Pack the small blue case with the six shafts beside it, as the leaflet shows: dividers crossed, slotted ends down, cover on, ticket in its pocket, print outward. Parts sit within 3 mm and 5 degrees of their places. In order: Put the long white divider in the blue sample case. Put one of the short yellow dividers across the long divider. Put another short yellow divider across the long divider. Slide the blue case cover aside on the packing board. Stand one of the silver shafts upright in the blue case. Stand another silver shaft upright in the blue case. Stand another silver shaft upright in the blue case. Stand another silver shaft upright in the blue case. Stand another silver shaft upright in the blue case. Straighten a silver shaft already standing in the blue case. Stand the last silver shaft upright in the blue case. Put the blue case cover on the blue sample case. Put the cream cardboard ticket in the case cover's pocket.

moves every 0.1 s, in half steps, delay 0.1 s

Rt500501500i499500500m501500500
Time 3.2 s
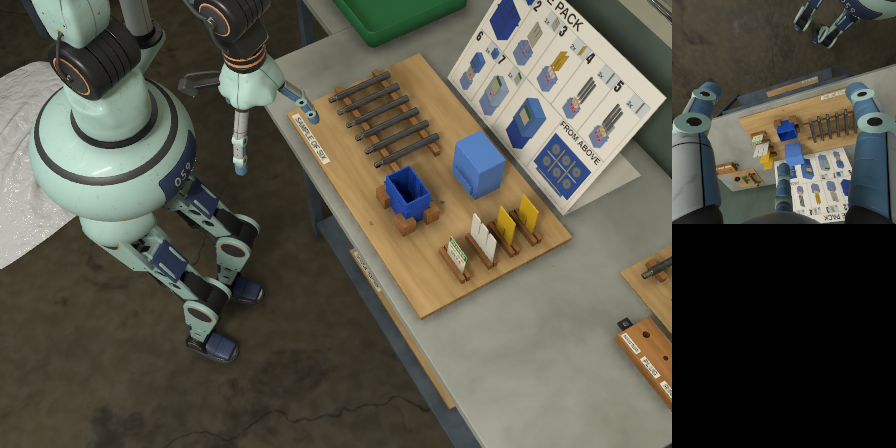C559 R457728431500600500532500595142t500418647i571541647m429541647e388643477

R514508505500504500500t500512500i490494500m510494500
R534520513500510500500
R561536523500516500500t500511499i491495499m509495499
R585550531500524500500t500507499i491495499m509495499
R599558536500528500500t500506500i490495500m510495500
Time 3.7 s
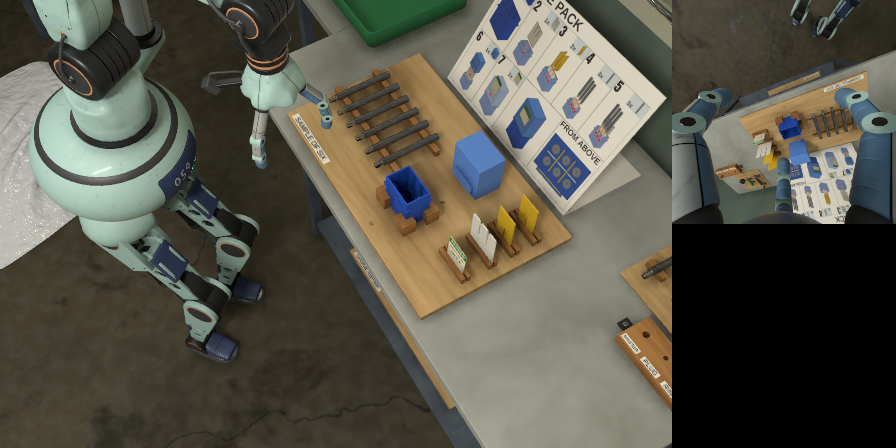C559 R466733434499600500541501591122t500431647i560534647m440534647e393643474

R604562539500530500500t500505500i490494500m510494500
R602560540500530498500t500506500i489494500m511494500
R602562540500530498500t500507500i490494500m510494500
R601560538500528498500t500508500i490494500m510494500
R603562537501528498500t500508500i490494500m510494500
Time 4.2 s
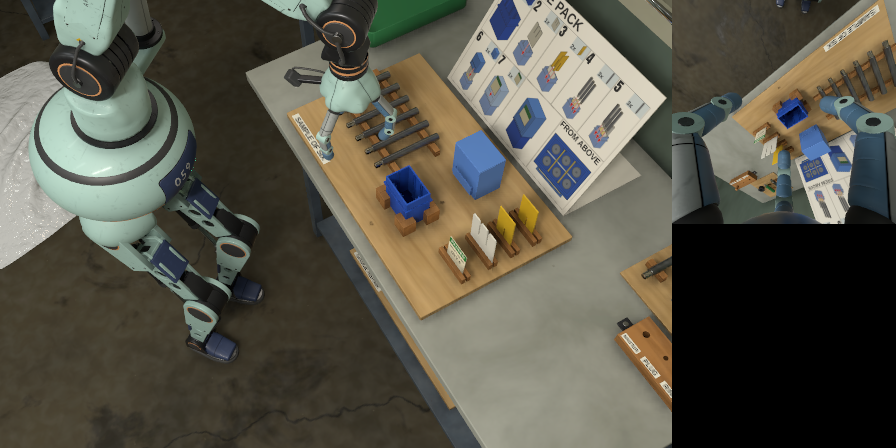C559 R494750444498600499564502576092t500441646i545526647m455526647e417651467

R601560538501530498500t500508500i490494500m510494500
R601560538500530498500t500509500i490494500m510494500
R601560538500528498500t500510500i490494500m510494500
R597558537500528498500t500512500i496497500m504497500
R577548529500522498500t500512500i496497500m504497500
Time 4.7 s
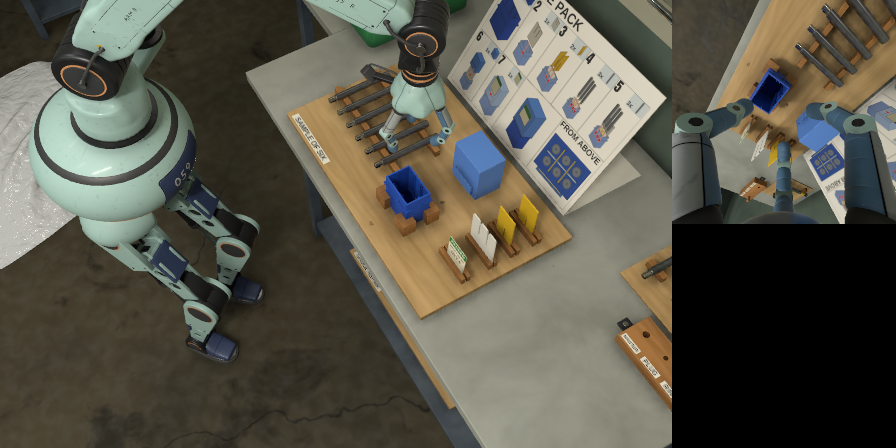C559 R521766455497600499582502557061t500455647i530517647m470518647e442667466

R552532519501514498500t500512500i497499500m503498500
R529516510501508498500t500503499i492496498m508496498
Rt500513496i479488492m521488492
Rt500505499i494496498m506497498
R500500500500500498500t500515496i487492494m513493494
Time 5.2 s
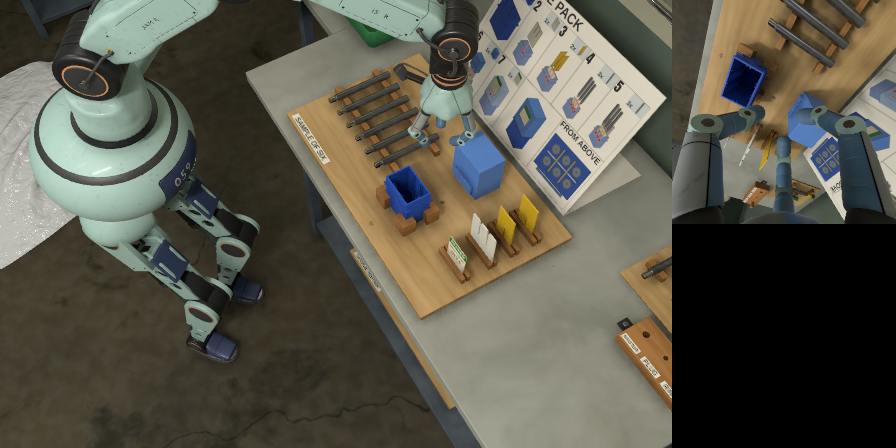C559 R531772458498600500588502548030t500471645i517510643m483510643e453678468

Rt500496502i512507504m488507504
R500500500t500495502
Rt500492503 B502498500
B508492500
B516485500
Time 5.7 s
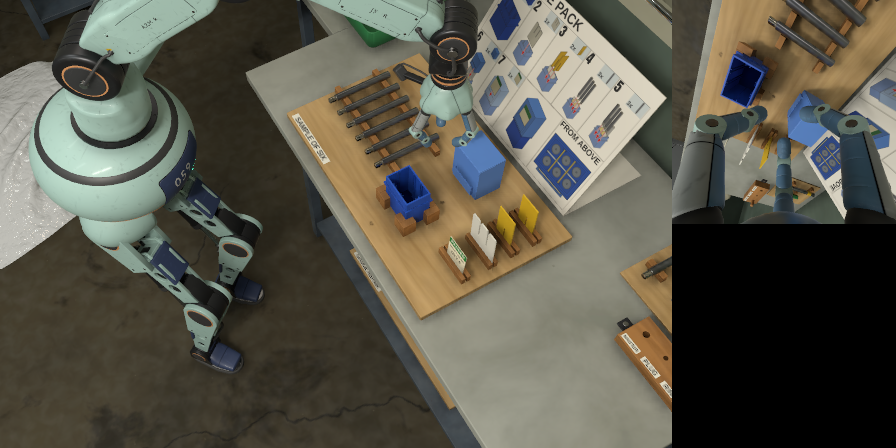C559 R532771458499600499588501548044t500469646i526515646m474515646e452678467

B524478500
B530473500
B534469500
B535467500
B534468500
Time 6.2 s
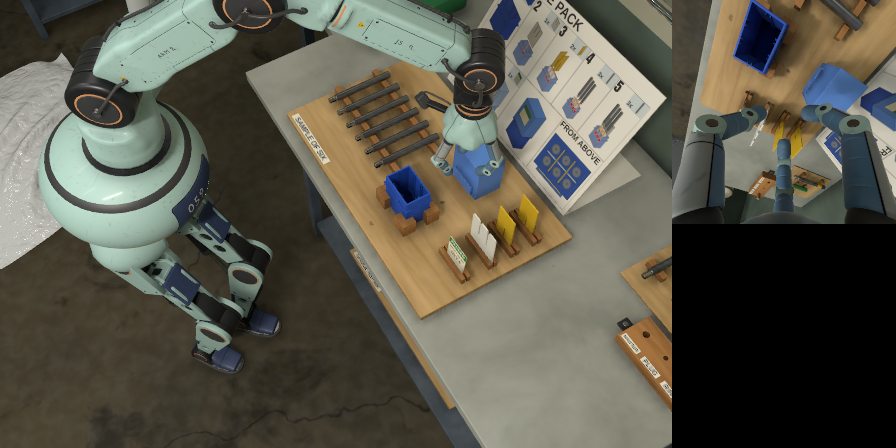C559 R541772440499600499588501548046t500469647i527515646m473516646e461678451

B531471500
B527476500
B521481500
B513488500
hold
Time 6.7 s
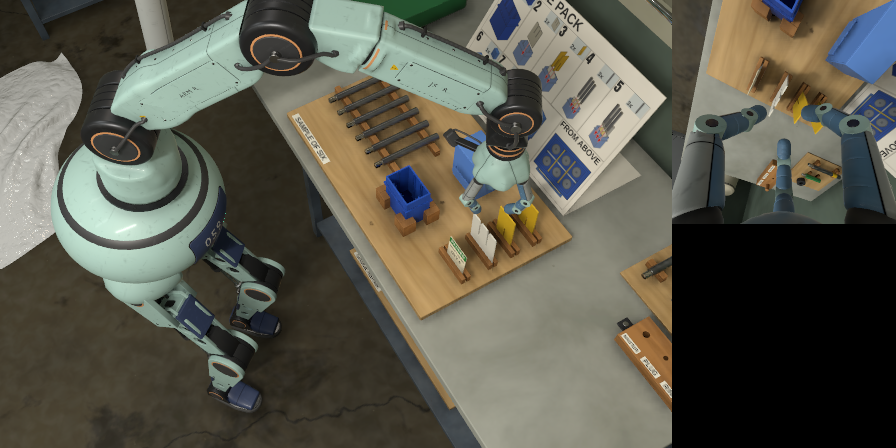C559 R551772421498600500588501548046t500469647i527515646m473516646e471678432

hold
hold
hold
hold
hold
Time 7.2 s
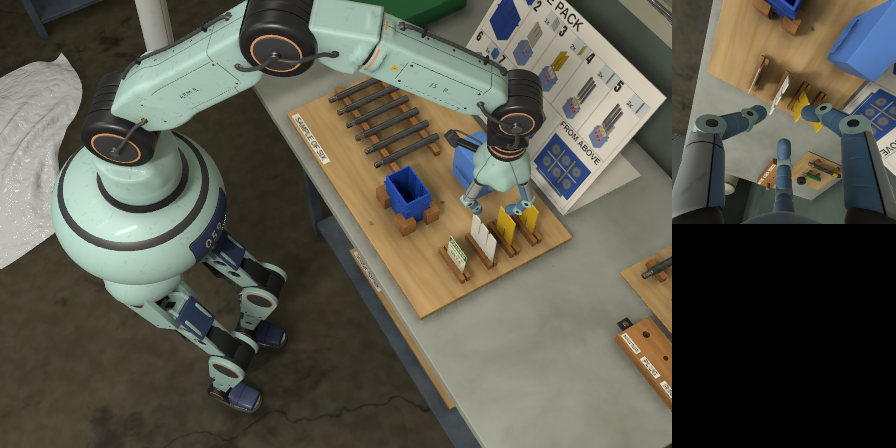C559 R551772421499600500588501548046t500469647i527515646m473516646e472678431

hold
hold
hold
hold
hold
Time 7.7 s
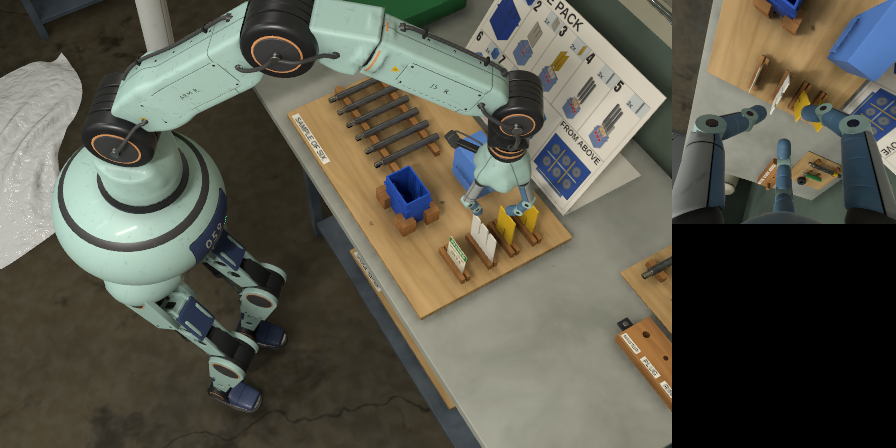C559 R551772421499600500588501548046t500469647i527515646m473516646e472678431

R500524498t500505500i496498500m504498500
R499552494
R498574492500502500500t500505500
R498580492501502498500t500505500i496498500m504498500
R497566495t500505500m503498500
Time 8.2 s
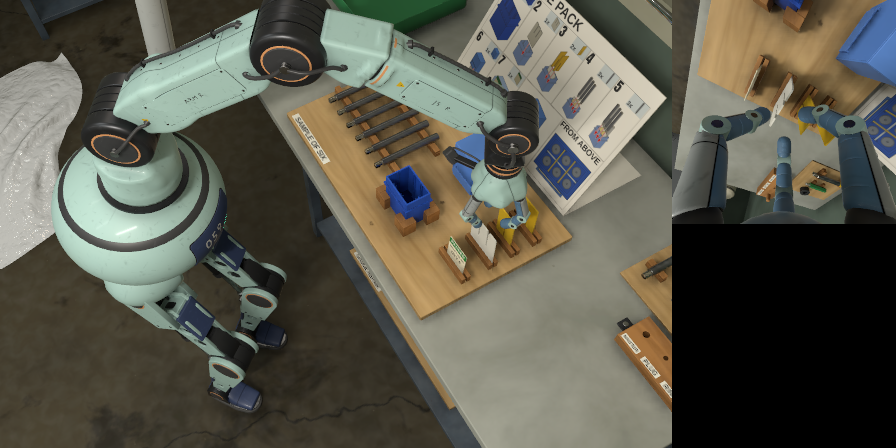C559 R551784420498600500588502548037t500474646i523514646m477514646e475681430

R497544497t500505500i497498500m503498500
R500520500t500505500i496498500m504498500
Rt500505500m503498500
Rt500505500i496498500m504498500
Rt500505500i496498500m504498500
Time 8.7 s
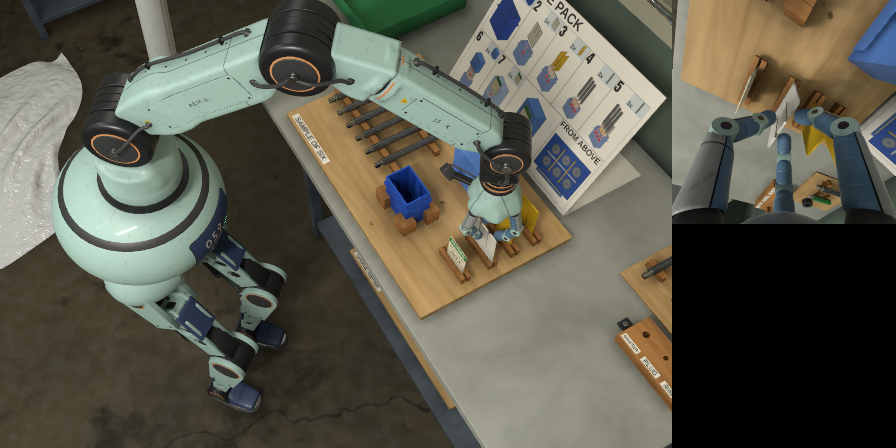C559 R551792419499600500588500547025t500482647i519511646m481511646e477685429

Rt500505500i496498500m504498500
Rt500505500i496498500m504498500
Rt500505500i496497500m504497500
Rt500505500i496497500m504497500
Rt500505500i496497500m504497500
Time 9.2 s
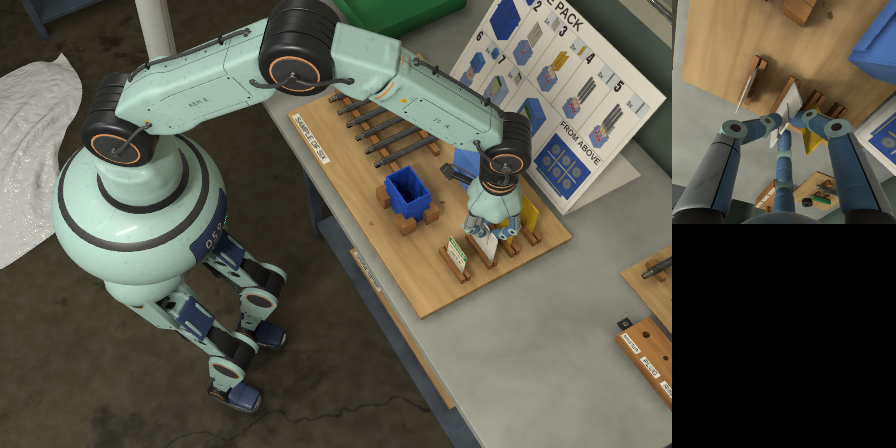C559 R551792420499600500588500548012t500490647i513508646m487508646e477685429

Rt500501500i496497500m504497500
Rt500499500i501500500m505497500
Ri501500499m505497499
Rm506497499
Rt500504498i496498498m503498498
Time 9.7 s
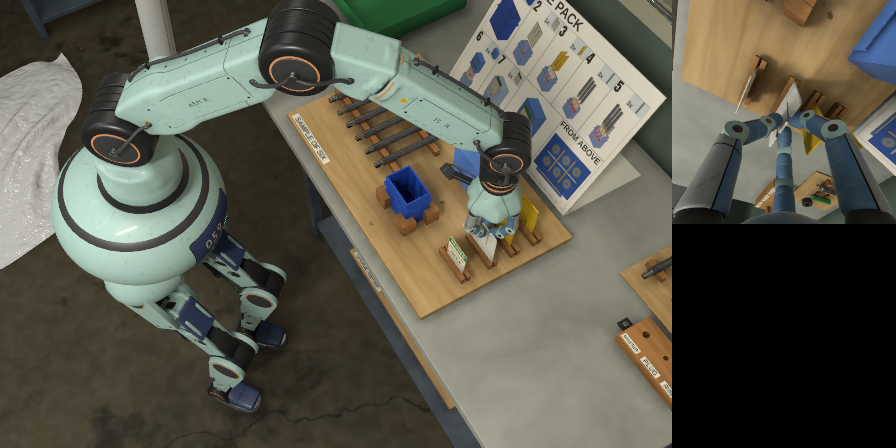C559 R551792419499600500588500548007t500489647i512507646m491506647e477685429

R498496500t500509496i490495496m507495495
R500476500t500512494i486492493m512492491
R498452500t500512494m513491491
R491420506i490493494m512492492
R481400517
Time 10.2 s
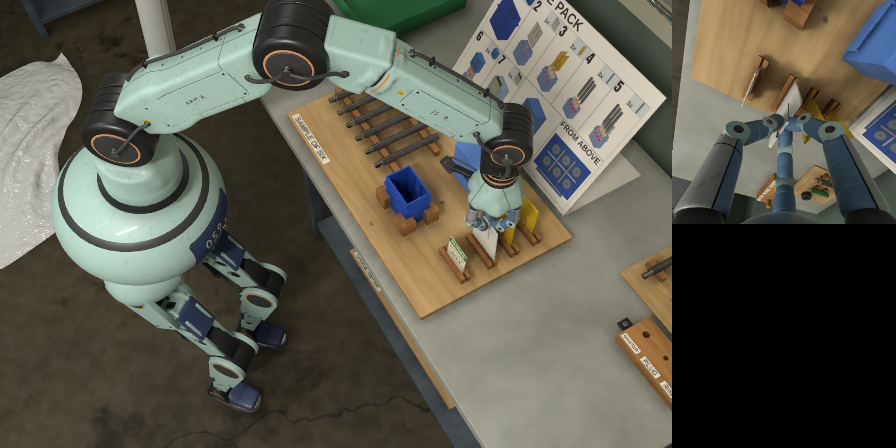C559 R550784420500600500588500548000t500491647i507505645m494505646e475683429

R457410535499500502500
R434434551
R417464565
R410490571499500504500
R411502568
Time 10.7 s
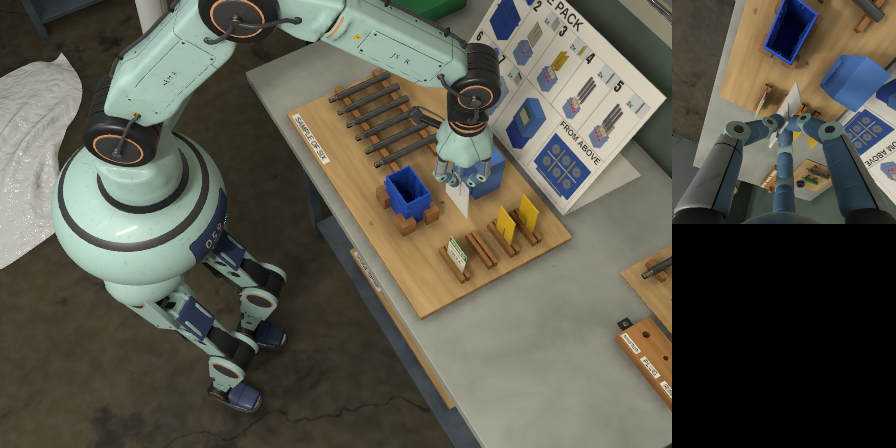C559 R534767432499600499588501548000t500492646i507505645m494505646e460665435

R419506564
R437506548500498502500
R458504532
R483502514
R495500503500500502500
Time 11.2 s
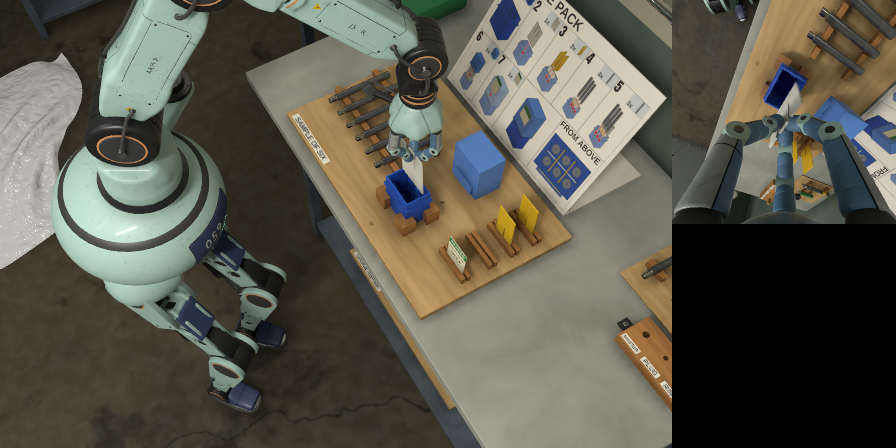C559 R517768445498600498587503548000t500492646i507505645m494505646e449656440

R500500500
R500500500500500502500
hold
hold
R497508505492500500500
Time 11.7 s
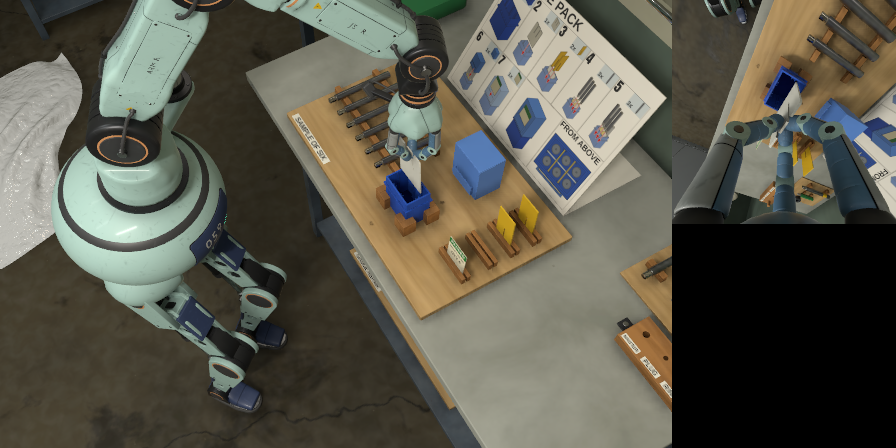C559 R517768445497600499587504548000t500492646i507505645m494505646e449656440

R494514508484500500500
R494516510485500499500
R496514507491500498500
R495510505498500499500
R497506503502500501500
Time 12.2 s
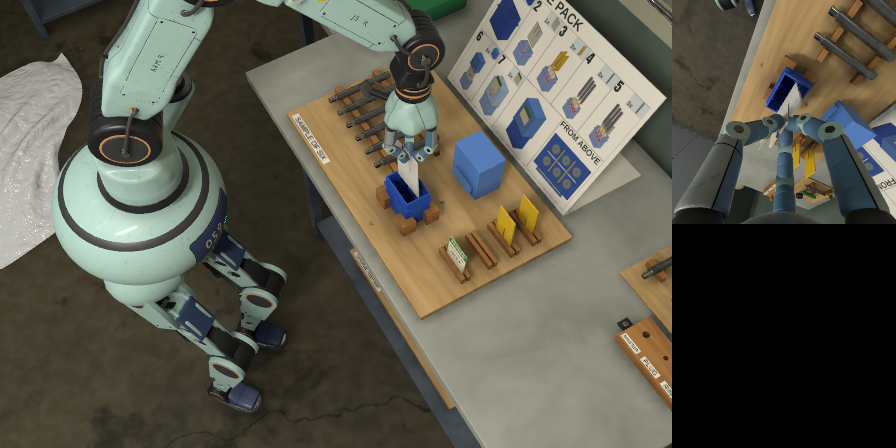C559 R516772447497599489587508548000t500492646i507505645m494505646e450657443

R504510493512500505500
R511518485516500508500
R507514488512500505500
hold
hold
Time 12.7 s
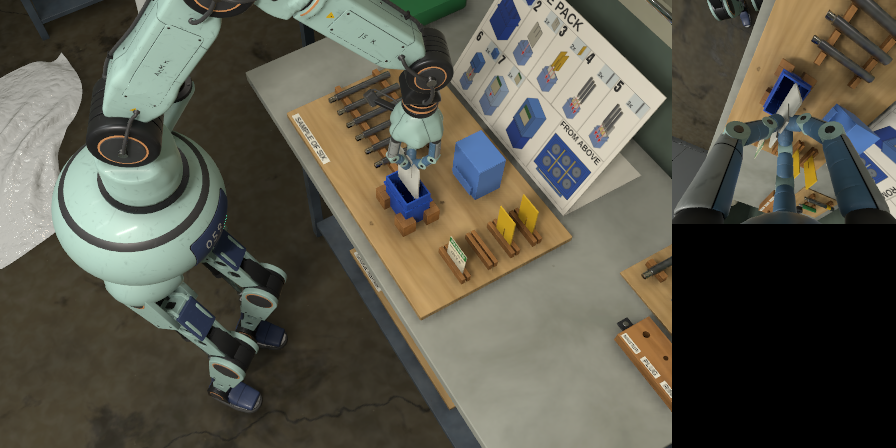C559 R517774445493600498587507548000t500492646i507505645m494505646e453659441

hold
hold
R500522498
R500544498
R501562498
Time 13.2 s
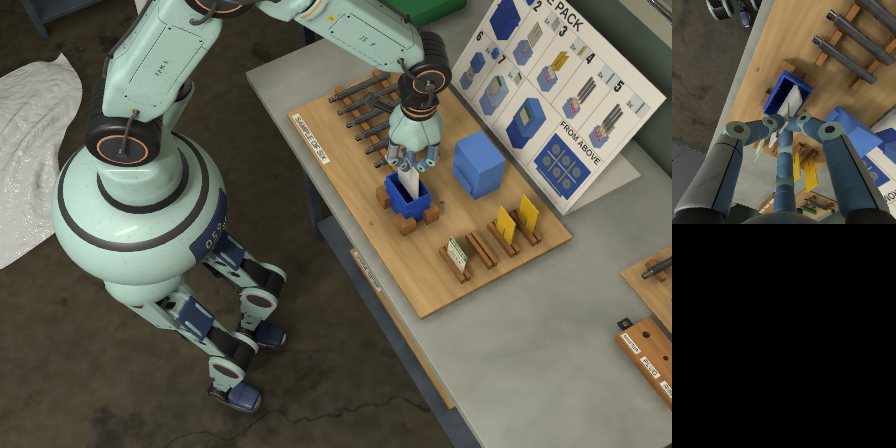C559 R516778445493600498587507548000t500492646i507505645m494505646e454660441

R502568500
R500556500
R500536500500502500500
R498516500
hold
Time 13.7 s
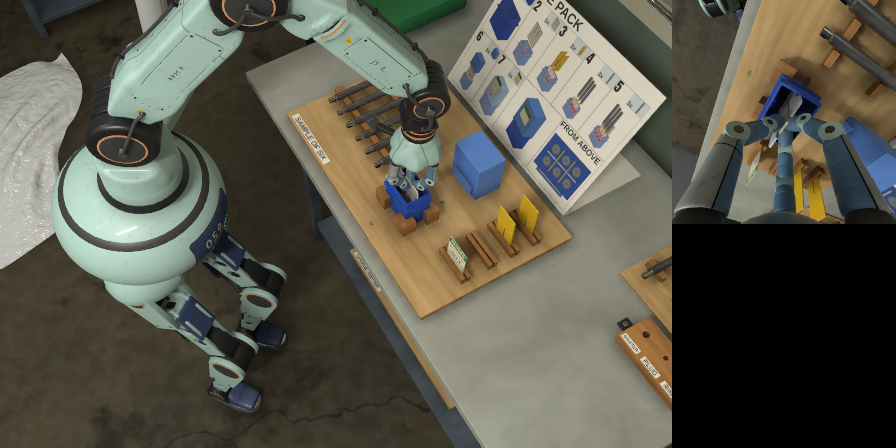C559 R517791445493600498588508548000t500492646i507505645m494505646e462666441

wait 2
R500500500t500505497i495496497m506496496
R500498500t500501500i499500500m501500500
Rt500498500i502501500m498501500
R500498500t500496500i504502500m496502500
Rt500489499i510505500m490505500
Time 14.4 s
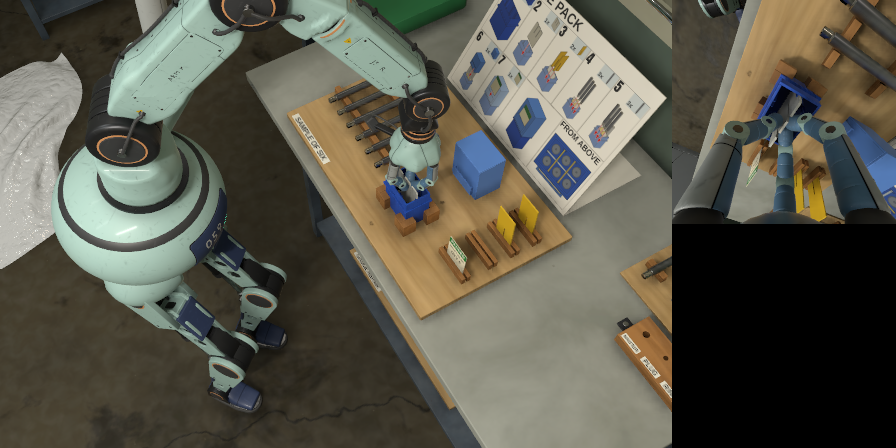C559 R517791445493600498588507548004t500490647i508506645m493506646e462666441

Rt500488499i510504501m488505500
Rt500492500m491503501
hold
R500488500i501500501
R500468500
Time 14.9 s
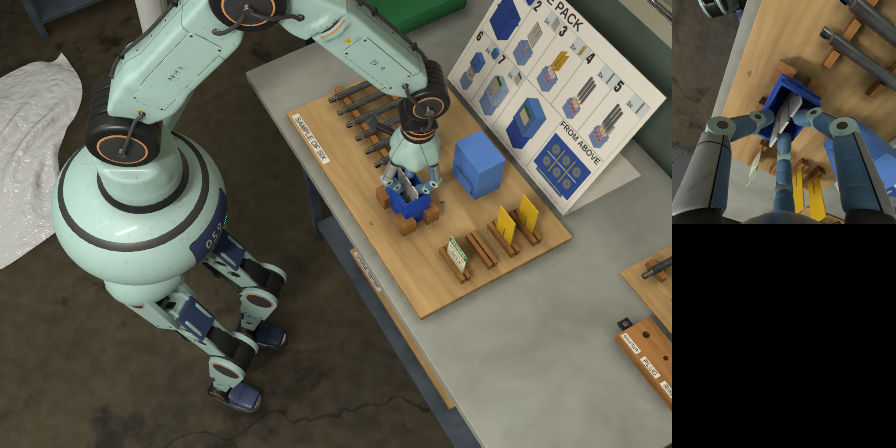C559 R517791445493600498588507548026t500478646i518510646m482511646e462666441

R517458494t500501500
R543460482502500500500
R573474468501500498500
R595490459501498496500
R604502455501500496500
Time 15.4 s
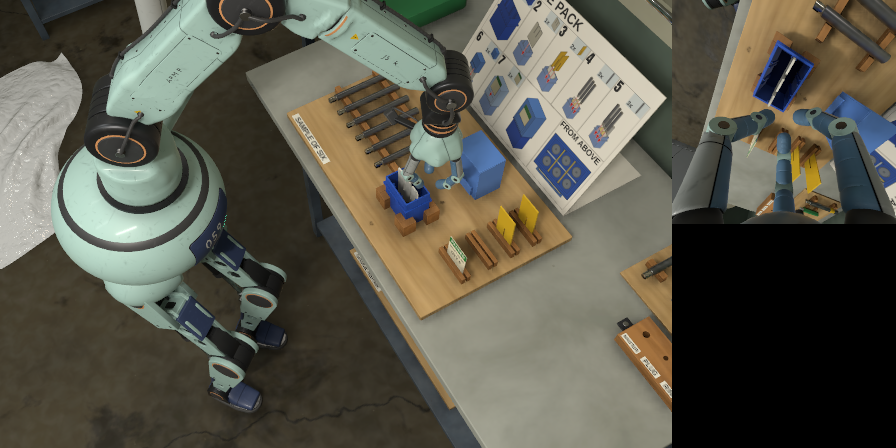C559 R528782440494600499588506548026t500479647i518510647m482511647e462666439

R608504454501500496500
R605504457501500494500
R599504458501500494500
R582502464501500494500
R556502475
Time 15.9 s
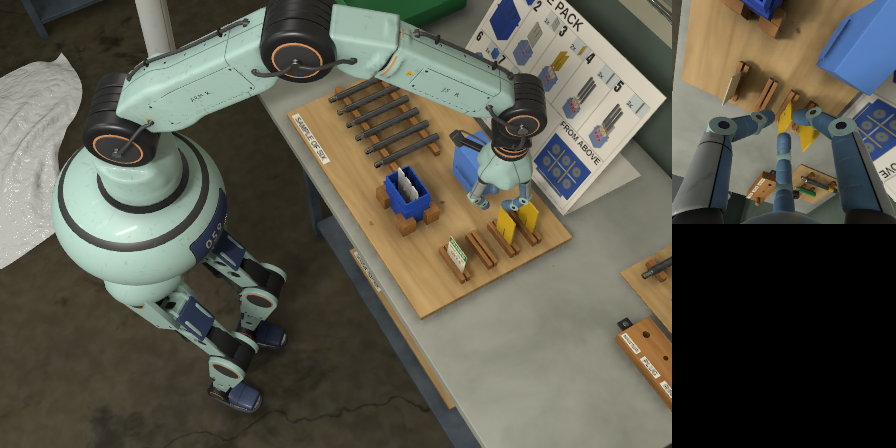C559 R556782428497600500588502548026t500479647i518510647m482511647e477684434

R530502487
R512502497
hold
hold
hold
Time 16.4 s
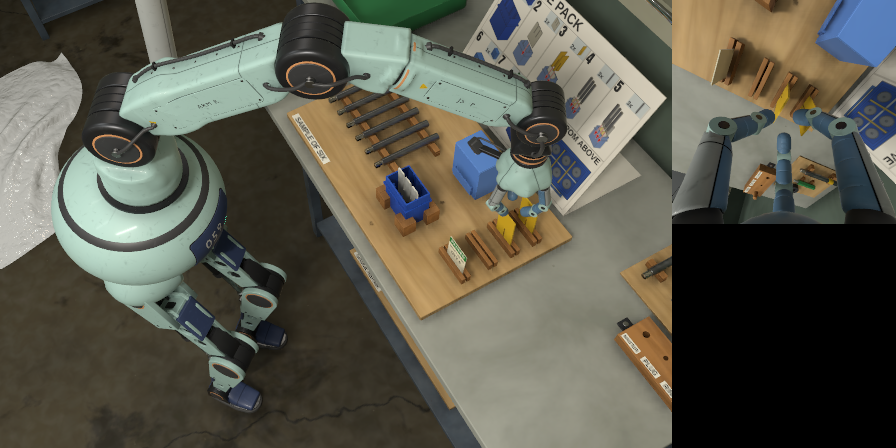C559 R562782426499600500588501548026t500479647i518510647m482511647e481691432

R500518498t500505500i496497500m504497500
R498538499500502498500
R498542500t500505500i496497500m505497500
R498536500t500505500i495498500m505498500
R498520500t500505500i495498500m505498500
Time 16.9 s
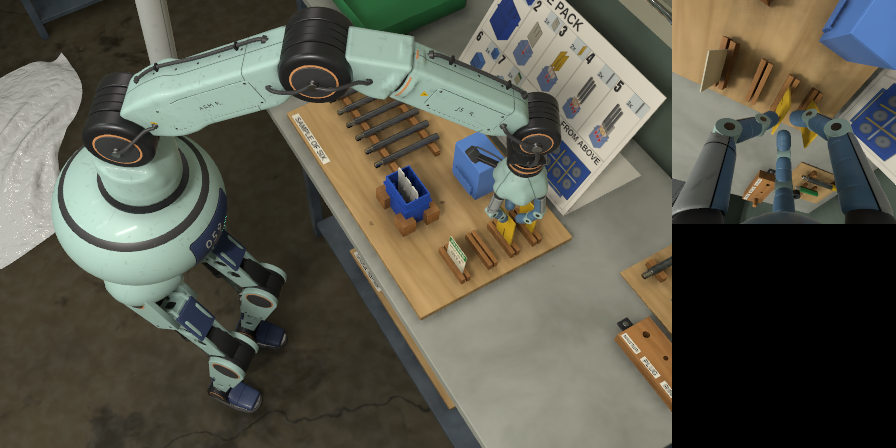C559 R562789426500600500588500547016t500485647i514508647m486508647e482693432

R500506498t500505500i495498500m505497500
Rt500505500i495497500m505497500
R500500500t500505500i495497500m505497500
Rt500500499i495497500m501499500
Rt500503499i497497498m503497498
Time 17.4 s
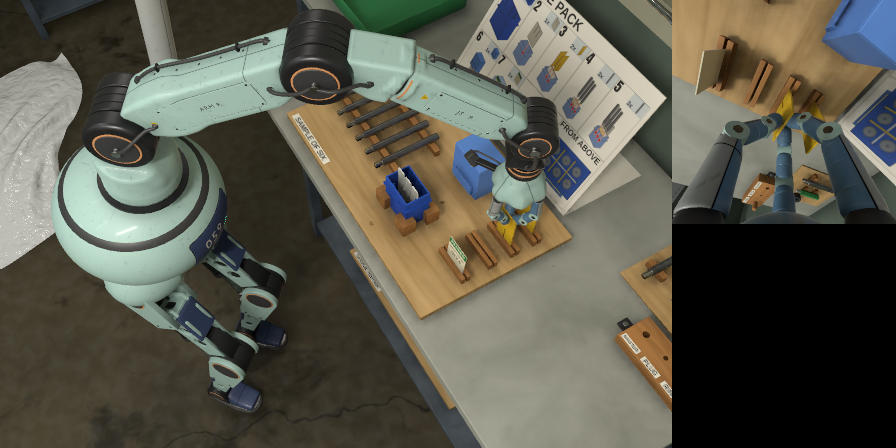C559 R561791426500600500588500547004t500490648i508506648m491506648e483694432

Rt500507496i493494494m508494494
Rt500512494i489492492m513492492
R500496500t500513493i488492491m513492491
R500476500m512492492
R500450500
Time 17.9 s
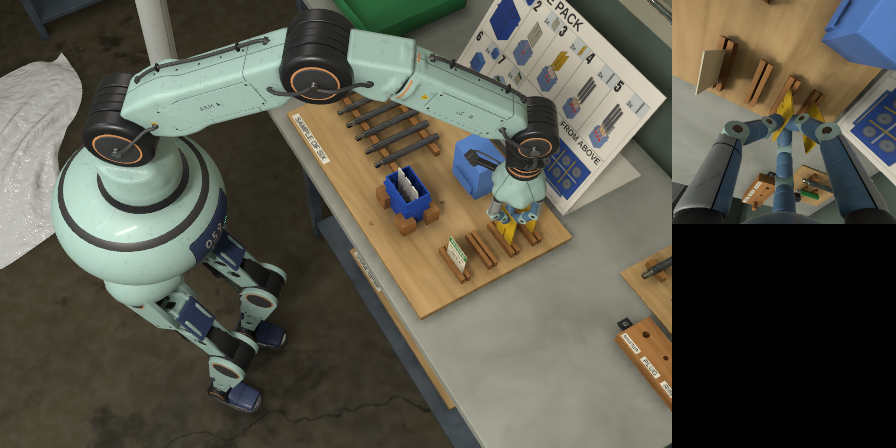C559 R561790426500600500588500547000t500491646i506504646m494505646e483694432

R496418501500496500500
R491396504500490500500
R473396515500472500500
R452416524500454502500
R439450531499442502500t500511494i489491493m510491493
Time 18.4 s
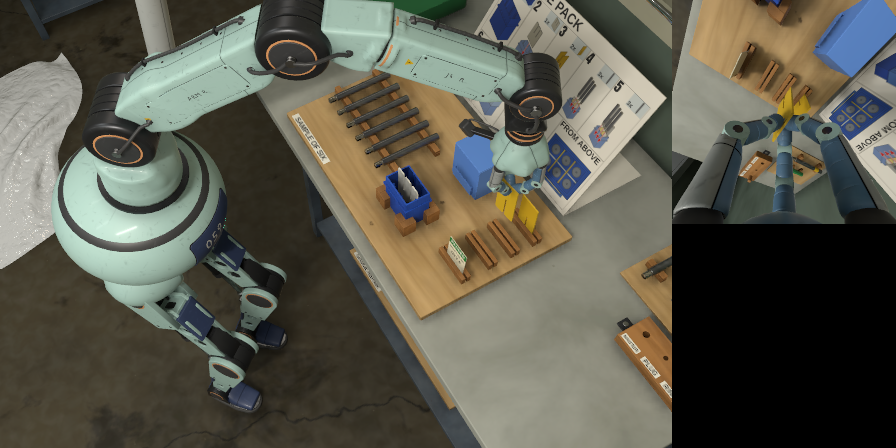C559 R557767428501600500580500560000t500491646i506505646m494505646e476682433

R434480532499434502500
R432498533499432502500
R432502533500434502500i488492492m513492492
R430504533500434502500
R430504535500432502500
